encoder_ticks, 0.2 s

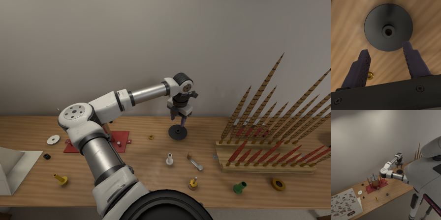R joints -49 92 88 113 88 92 -21, 694 -55 101, 0 2 -100, -67 -74 -1, 50. Torso joints 603. Base. Camera 252 1 618, 71 1 -70, 1 -100 0
1491,3092,3050,3329,3051,3095,1805,50,603,0,0,2048

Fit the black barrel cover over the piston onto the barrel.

1498,3067,3081,3325,3082,3067,1823,50,603,0,0,2048
